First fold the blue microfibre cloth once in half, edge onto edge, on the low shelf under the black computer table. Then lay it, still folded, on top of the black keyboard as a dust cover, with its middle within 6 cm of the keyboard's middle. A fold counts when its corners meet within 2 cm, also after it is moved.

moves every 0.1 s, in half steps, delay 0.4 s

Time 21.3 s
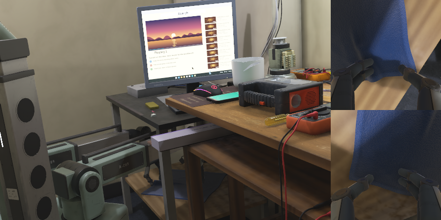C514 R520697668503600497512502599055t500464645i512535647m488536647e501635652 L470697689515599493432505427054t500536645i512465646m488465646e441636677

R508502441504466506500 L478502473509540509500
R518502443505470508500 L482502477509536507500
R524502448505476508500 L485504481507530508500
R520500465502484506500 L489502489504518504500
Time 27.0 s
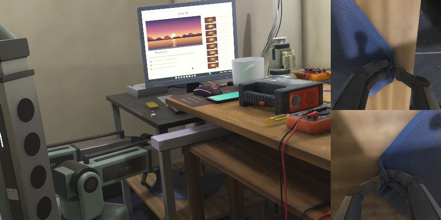C514 R516704656499600501468499595001t500491643i512508645m488509645e498641639 L466704682502600500405502469000t500516643i512499643m488501645e444641667

L500496500
hold
hold
R497498492498500496500 L497498488500494500500
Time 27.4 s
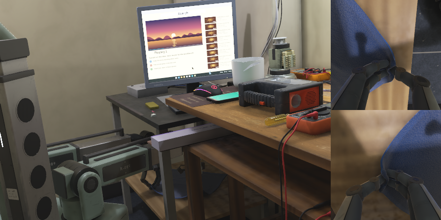C514 R516701656499600501468499595001t500491643i512508645m488509645e498638638 L466701681502600500405502469000t500516643i512499643m488500645e444638667

R497498480494498494500 L494498472500490500500
R493498456491496493500 L488498443500486500500
R489498435489496493500 L482498417500486500500
R486498417487498491500 L479500397500484500500
R486498413485502491500 L478500389500480500500
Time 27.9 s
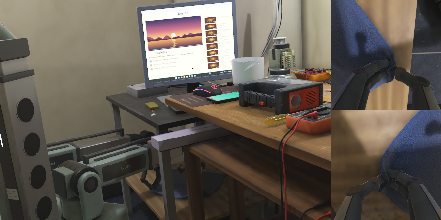C514 R516701655500600500468500595001t500491643i512508645m488509645e498638638 L466700681501600500405502468000t500516643i512499643m488500645e444638667

R486498411485506489500 L478500389500476502500
R486498413483510487500 L478498389498474502500
R484498413483514487500 L478498389498470500500
R486496417485518487500 L479496393498466500500
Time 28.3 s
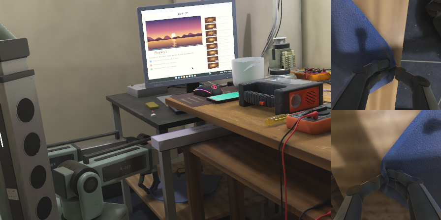C514 R514701644505600494467507594001t500491643i512508645m488509645e494638632 L463700667502600501409502459000t500516643i512499643m488500645e441638655

R489486435489524491500 L484486415498462500500
R495472460493530492500 L490472447498458500500
R504454496500534496500 L499454488500456500500
R512442523504538498500 L506442522500456500500
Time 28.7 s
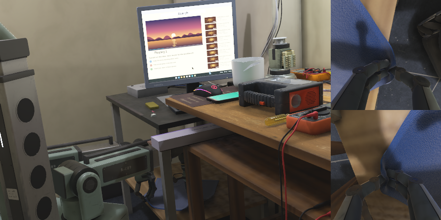C514 R512701629511598485474518595001t500491643i512508645m488509645e487638623 L459700648501600501416501445000t500516643i512500643m488500645e437638639

R517440547508540499500 L511440547498456500500
R522446563512540499500 L517446565498456500500
R527456574512540501500 L521456577498454500500m500516492
R530464582512542501500 L524466585500454500500
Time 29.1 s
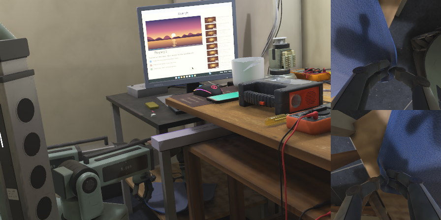C514 R511696623512597480491521597000t500491643i512508645m488509645e485636619 L458695639501600501432501426000t500516643i512500643m488500645e434635629

R532476590512542501500 L524476593500454500500t500485494
R533484594512544501500 L525484599500456500500i500508496
R533496598512542501500 L525494603500456500500
R533504596512542501500 L527504600502456500500t500484493
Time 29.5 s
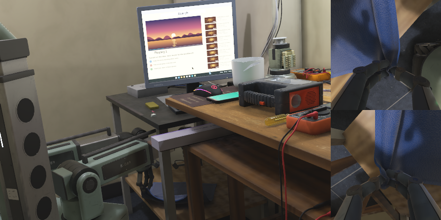C514 R515687633507598484515515598000t500491643i512508645m488509645e491628626 L461687650500600500454500411000t500516643i512500643m488501646e437627638

R530512584510538499500 L524514587502460500500
R523516567508532499500m500487495 L519516569502468500500i500509496
R513512541506520500500 L509512541500480500500
L503506520
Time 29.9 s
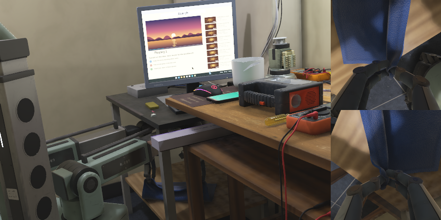C514 R521685650503599489539509592000t500491643i512507645m488509645e500625638 L465684667500600500479500402000t500516643i512500643m488500646e443624652

Rt500516492
hold
hold
Ri500488495
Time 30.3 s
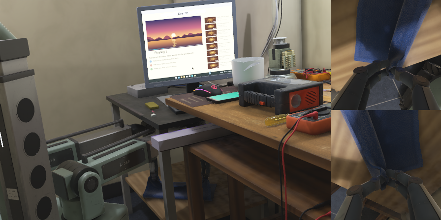C514 R525687661501600493555505584000t500492643i512507645m488509645e506627647 L468687678500600500497500400000t500516643i512500643m488500646e447626664

Rm500487494
hold
R502500504 L500500502500498500500
R505506518500504500500 L503506516500494500500
R510516533502510500500 L506516530500488500500
R513528549502518500500 L509528545500480500500
R514538555504522500500 L509538549500474500500
R514548553504526500500 L507550548500470498500
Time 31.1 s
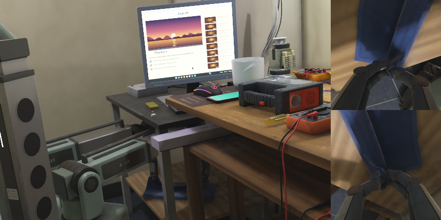C514 R525687661501600494555505584000t500492643i512507645m488509645e506627648 L468687678500600500497500400000t500516643i512500643m488500646e447627664

R511554545504526500500 L507556540500470498500
R506552530504524500500 L504552526500472500500
R503542518504518500500 L501540516500478500500
R500524506502512500500 L500524506
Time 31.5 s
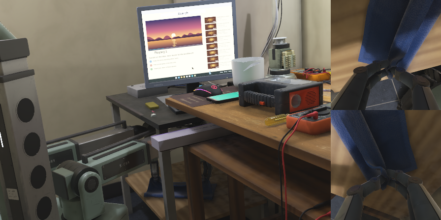C514 R527692668500600494562504579000t500492643i512507645m488509645e509631654 L470691684500600500507500400000t500516643i512500643m488500646e449630670

hold
R500500500
hold
hold
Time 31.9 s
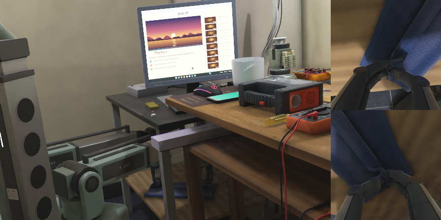C514 R528701674500600496572503569000t500492643i512507645m488509645e511638658 L471701690500600500524500403000t500516643i512501643m488500646e451638675

hold
R501498508 L501498508
R503498514 L503498516
R503498518 L503498520
R505498516 L503498518i500508496m500515492
Rt500508496i500496497m500494497 Lt500491496i500500499m500505496
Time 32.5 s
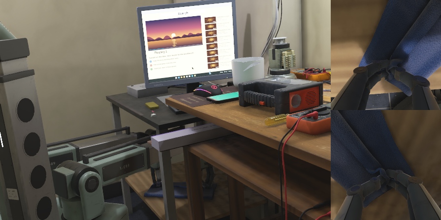C514 R528702674500600497574502568000t500492643i512507645m488509645e511640658 L471702690500600500526500403000t500516643i512501643m488500646e450639675

Rt500492500i500510500m500508500 Lt500503500i500484502m500486500
Rt500481502i500519501m500518501 Lt500512502i500476503m500480500
Rt500478503i500520502m500520502 Lt500515503i500476503m500473501
Rt500484502m500514501 L500498500t500512502i500482501m500479500
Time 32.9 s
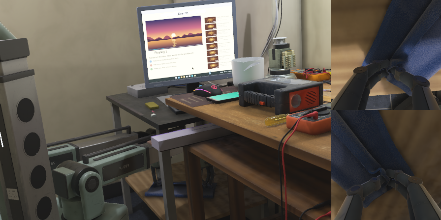C514 R529702677500600497574502567000t500492643i512507645m488509645e512640661 L471702693500600500526500403000t500516643i512500643m488500646e451639678

Rt500493501i500506501 Lt500505500i500491500m500488500
Rt500499500m500501500 Lt500501500m500496500
hold
R500496500
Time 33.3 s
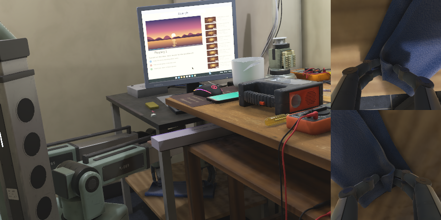C514 R529702677500600497574502567034t500474645i512525646m488525647e512640661 L471702693500600500526500403031t500527645i512478646m488479647e451639678

L500496500
R500494500 L500494500
R500492500 L500492500
R500488500 L500490500
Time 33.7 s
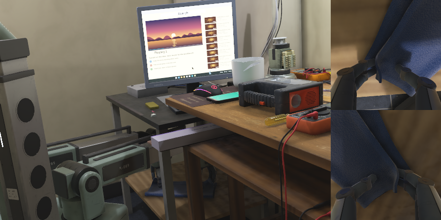C514 R529703677500600497574502567040t500471646i512528647m488528647e512640661 L471702693500600500526500403040t500529645i512472646m488472646e451639678

R500486500 L500488500
R500482500 L500484500
R498476500500498498500t500501500i500499500 L500476500
R498464494502490494500t500506499i500496499m500496499 L498464494502508496500t500494499i500504500m500504500
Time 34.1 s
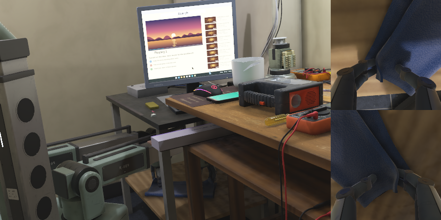C514 R529702677500600497574502567040t500471646i512528647m488528647e512639661 L471701693500600500526500403040t500529646i512472646m488472646e451639678

R495454482501480490500t500501500i500499500m500499500 L493454484501518492500t500498500i500503500m500503500
R489458453503472486500t500507498i500494499m500494499 L481458455503528488500t500492498i500506499m500506499
R483470423503468484500t500499500i500499500m500499500 L469470426503532486500t500500501i500499500m500501500
R479490399503468482500 L459490403503532484500t500501500i500500501
